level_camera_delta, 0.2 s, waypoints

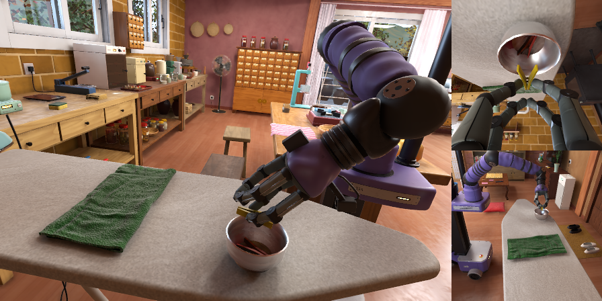R 55 219 341, -69 71 18, -25 0 -97, 12, tips 18 -13 147, 18 16 147, -18 6 146, -18 -6 146. Camera 1201, 3 36 93, 100 -8 0

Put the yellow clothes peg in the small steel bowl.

R506502497499499500488t500505498i500493498m500496499r500504499
